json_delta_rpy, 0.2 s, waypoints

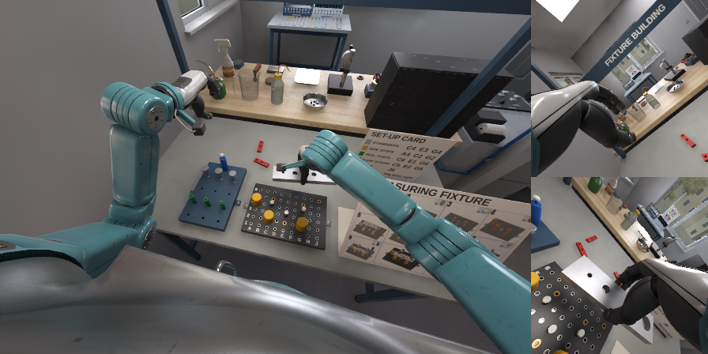R 471 -11 200, -1 -4 -100, 99 14 -2, 46, tips 15 15 125, 24 76 125, 6 76 126. L 498 272 384, 56 0 -83, -83 0 -56, 48, tips 15 -15 124, 24 -78 125, 7 -79 126. Base. Head 14 53. Camera 97 18 659, 58 15 -80, 25 -97 0

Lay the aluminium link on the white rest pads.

{"right": {"position": {"x": -28.7, "y": 15.7, "z": -42.0}, "rotation": {"roll": 1.1, "pitch": -0.2, "yaw": -3.0}, "grip": 0.33, "thumb": {"thumb_x": 1.6, "thumb_y": 25.1, "thumb_z": -5.0}, "index": {"index_x": -1.6, "index_y": -12.9, "index_z": -1.8}, "middle": {"middle_x": -0.3, "middle_y": -13.0, "middle_z": -3.4}}, "left": {"position": {"x": -0.7, "y": -0.3, "z": 0.6}, "thumb": {"thumb_x": -0.2, "thumb_y": -0.1, "thumb_z": 0.0}, "index": {"index_x": 0.0, "index_y": -0.1, "index_z": 0.0}, "middle": {"middle_x": 0.0, "middle_y": -0.1, "middle_z": 0.0}}, "base": {"forward": 0.1, "left": -0.1, "turn_left": 0.0}}
